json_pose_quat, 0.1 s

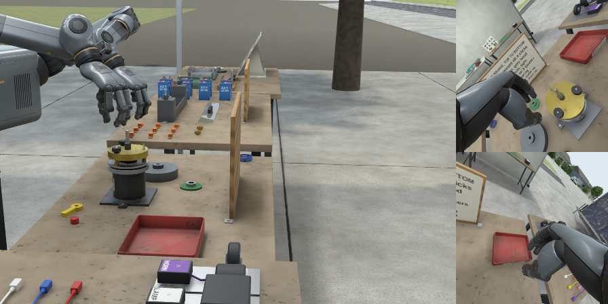R 672 -224 292, 1 0 -100, 97 -25 0, 33, tips 17 22 123, 26 71 125, 6 72 125, -13 41 67. L 528 59 238, 0 0 -100, -100 -7 0, 33, tips 17 -22 123, 26 -72 125, 6 -71 125, -13 -40 66. Base. Camera 1490 -1343 591, -40 87 -27, 91 42 1
{"right": {"position": [0.672, -0.224, 0.292], "rotation": [0.001, 0.792, 0.611, 0.002], "gripper": 0.033, "thumb": [0.017, 0.022, 0.123], "index": [0.026, 0.071, 0.125], "middle": [0.006, 0.072, 0.125], "ring": [-0.013, 0.041, 0.067]}, "left": {"position": [0.528, 0.059, 0.238], "rotation": [0.002, -0.732, 0.681, -0.001], "gripper": 0.033, "thumb": [0.017, -0.022, 0.123], "index": [0.026, -0.072, 0.125], "middle": [0.006, -0.071, 0.125], "ring": [-0.013, -0.040, 0.066]}, "base": [0.000, 0.000, 0.000]}

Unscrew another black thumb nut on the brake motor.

{"right": {"thumb": [0.017, 0.022, 0.124], "index": [0.025, 0.071, 0.125], "middle": [0.006, 0.071, 0.125], "ring": [-0.013, 0.041, 0.066]}, "left": {"position": [0.519, 0.039, 0.234], "rotation": [0.002, -0.777, 0.629, -0.001], "gripper": 0.032, "thumb": [0.016, -0.022, 0.123], "middle": [0.006, -0.072, 0.125]}}
